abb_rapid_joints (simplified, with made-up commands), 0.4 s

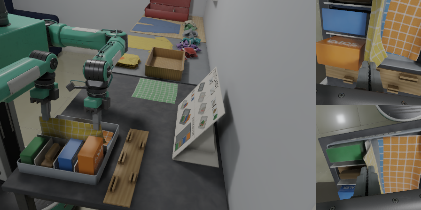R joints 102 47 -90 139 -79 100 -97, 372 -196 954, 3 -17 -98, -13 98 -17, 2. L joints 96 -1 -87 79 93 -83 84, 565 -174 955, 6 -17 -98, -6 98 -17, 2. Torso joints 537. Base. Camera 910 -825 1523, -16 83 -53, 96 26 11
T_ROB_R: MoveAbsJ [102.3,47.1,-90.0,138.5,-79.4,99.7,-96.6], v10, fine, tool0;
T_ROB_R: g_MoveTo 1.9;
T_ROB_L: MoveAbsJ [95.5,-1.1,-87.2,79.0,93.1,-83.5,83.9], v10, fine, tool0;
T_ROB_L: g_MoveTo 1.9;
Set_torso [537.5];
Set_base [0.0,0.0,0.0];

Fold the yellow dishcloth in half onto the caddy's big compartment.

T_ROB_R: MoveAbsJ [101.4,49.4,-88.9,138.8,-79.3,97.5,-98.4], v30, fine, tool0;
T_ROB_R: g_MoveTo 0.0;
T_ROB_L: MoveAbsJ [96.6,-2.4,-88.3,78.5,92.3,-85.4,81.1], v20, fine, tool0;
T_ROB_L: g_MoveTo 0.0;
Set_base [0.0,0.1,0.0];
